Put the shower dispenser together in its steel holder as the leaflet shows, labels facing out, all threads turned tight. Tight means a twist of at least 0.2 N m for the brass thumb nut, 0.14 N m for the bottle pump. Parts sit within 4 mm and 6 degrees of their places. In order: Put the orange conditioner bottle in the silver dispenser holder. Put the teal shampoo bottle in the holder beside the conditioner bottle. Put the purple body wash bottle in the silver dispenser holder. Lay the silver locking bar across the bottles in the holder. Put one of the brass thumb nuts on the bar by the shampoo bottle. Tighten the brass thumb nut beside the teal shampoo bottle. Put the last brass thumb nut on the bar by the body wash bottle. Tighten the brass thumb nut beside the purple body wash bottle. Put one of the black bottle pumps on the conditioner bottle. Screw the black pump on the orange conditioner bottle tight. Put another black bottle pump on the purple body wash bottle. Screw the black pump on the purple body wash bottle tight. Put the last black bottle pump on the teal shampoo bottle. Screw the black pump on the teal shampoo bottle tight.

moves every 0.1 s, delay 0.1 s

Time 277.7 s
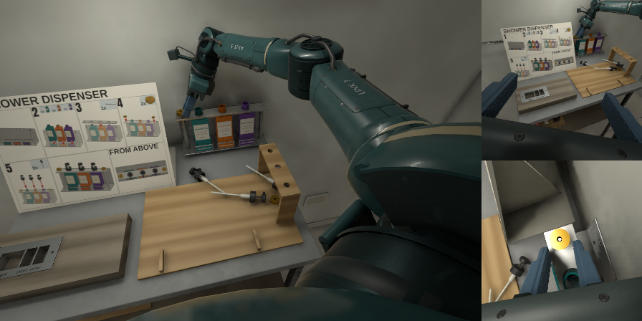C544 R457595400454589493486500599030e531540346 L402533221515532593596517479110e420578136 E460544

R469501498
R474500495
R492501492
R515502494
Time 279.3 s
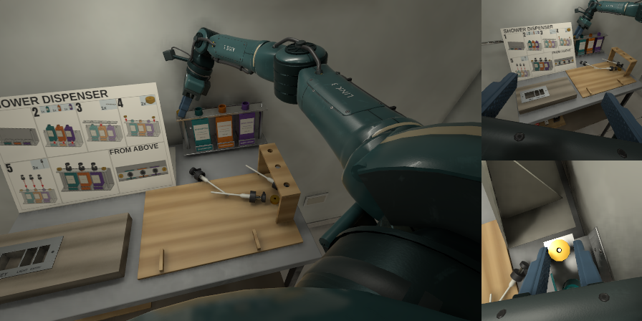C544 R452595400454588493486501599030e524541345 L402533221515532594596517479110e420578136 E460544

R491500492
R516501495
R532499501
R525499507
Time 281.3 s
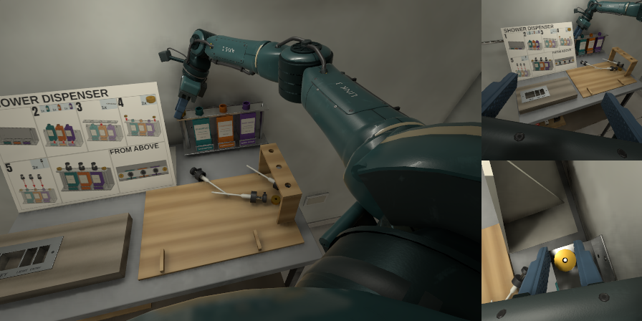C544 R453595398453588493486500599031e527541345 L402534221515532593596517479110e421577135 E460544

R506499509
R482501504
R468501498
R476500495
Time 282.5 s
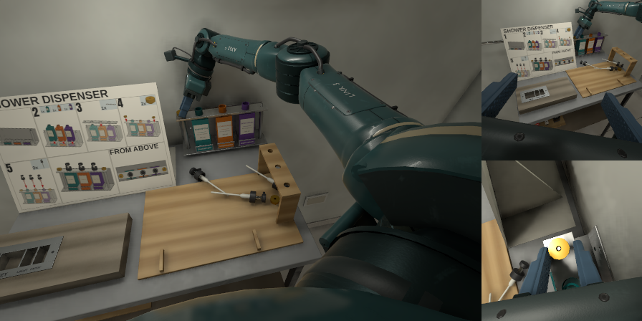C544 R453595400454588492485501599030e526541346 L402534221515532594596517479110e421578136 E460544

R491501492
R515502495
R528498500
R520499503
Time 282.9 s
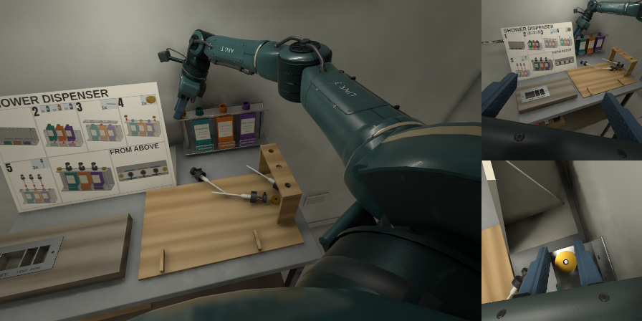C544 R452596398453588494486500599031e527540345 L402534221515532593596517479110e421577135 E460544

R505499503
R493500502
R491501500
R495500499
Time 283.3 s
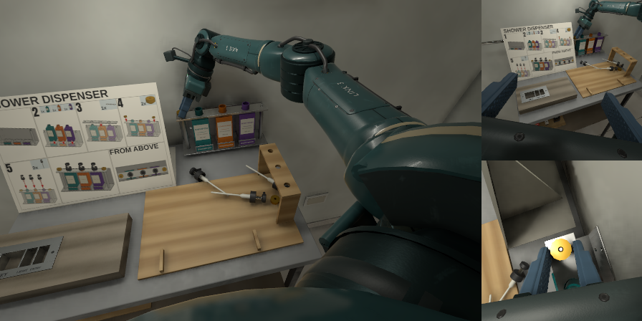C544 R454596399453588493485500599030e528541345 L402534221515532593596517479110e421577136 E460544

hold
hold
hold
R500500501500500500470
hold
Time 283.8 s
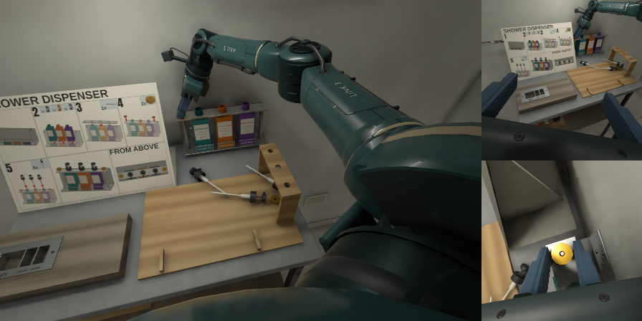C544 R453595399454588493486500599030e527541345 L402534221515532593596517479110e421577136 E460544

hold
hold
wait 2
R500500500500506500500
R500500500500511500500
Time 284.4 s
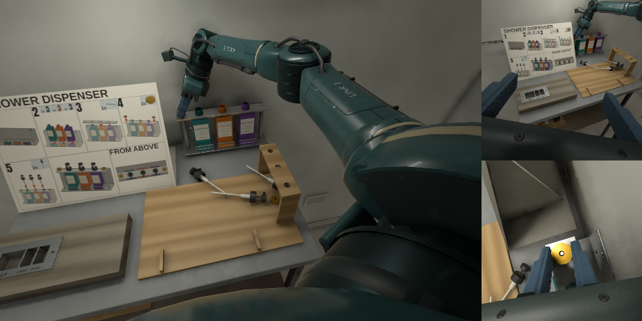C544 R453595399454588493486500599025e526541345 L402534221515532593596517479110e421577136 E460544

R500500500499513500500
R500500500499513500500
R500500500499511500500
R500500500499507500500
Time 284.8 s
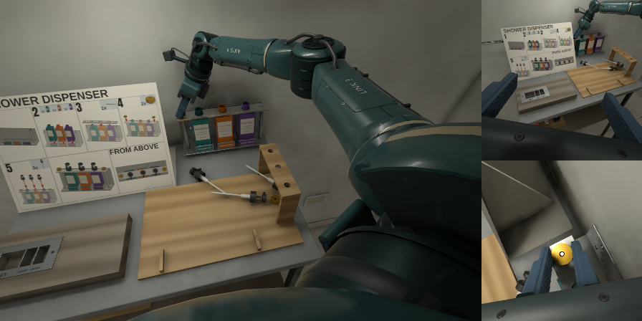C544 R453595399453588502504500600026e532539346 L402534221515532593596517479110e421577136 E460544

R500500500499505500500
R500500499500505499500
R500500499500505499500
R500500499499505500500
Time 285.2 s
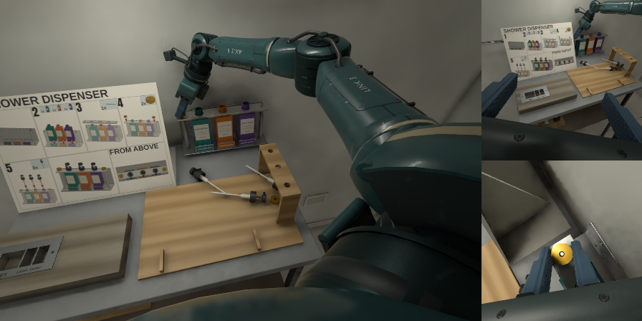C544 R453595399454588505511500599026e534538346 L402534221515532593596517479110e421577135 E460544

R500500499499508500500
R500500499499512500500e505492500
R500501499499513500500
R500501499499513500500
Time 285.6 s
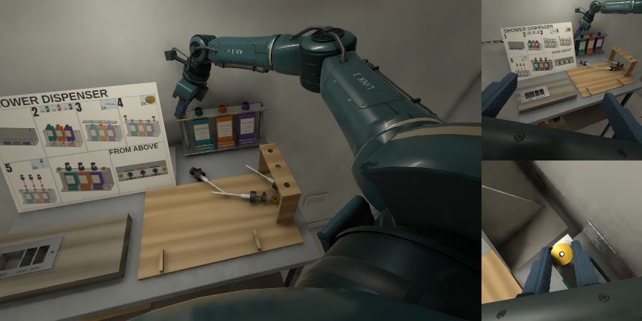C544 R453595399454588512525500597026e536536346 L402533221515532593596517479110e421577135 E460544

R500501499499513500500
R500501499499513500500
R500501499499513499500
R500501499500513499500
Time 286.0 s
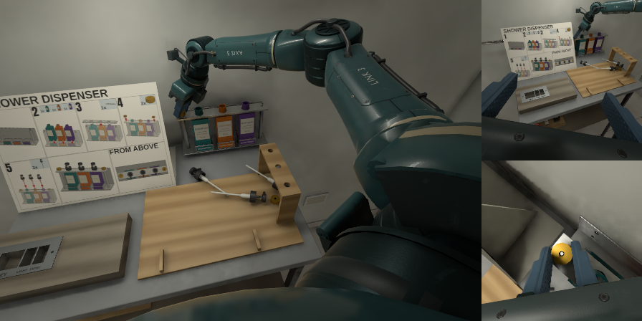C544 R453595399457588520544501590025e537533346 L402533221515532593596517479110e421577136 E460544

R500501499500512500500
R500501499499511500500
R500501498499508500500
R500501498499504500500
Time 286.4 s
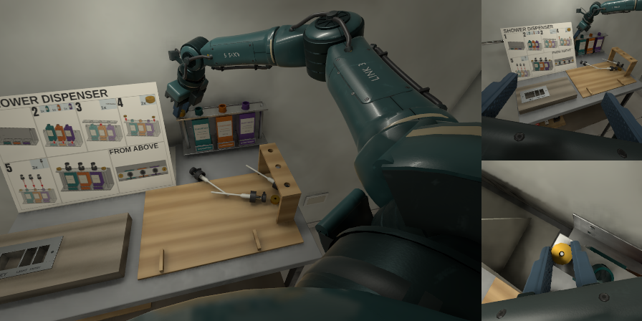C544 R453595400461588528558500582025e537531346 L402533221515532593596517479110e421577136 E460544

R500500500500498500500
hold
hold
hold
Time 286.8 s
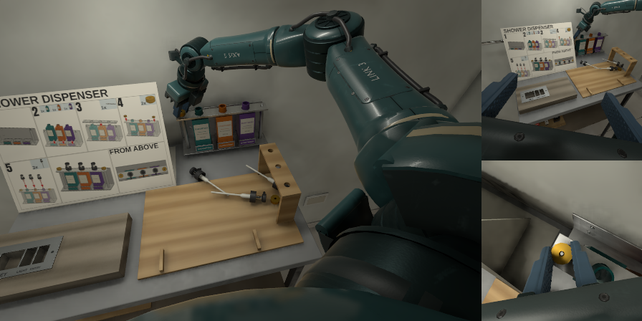C544 R453595400461588528558500582024e537530346 L402533221515532593596517479110e421577136 E460544

hold
R500500500500504500500
R500500500499509500500
R500500500499511500500
R500500500499511500500
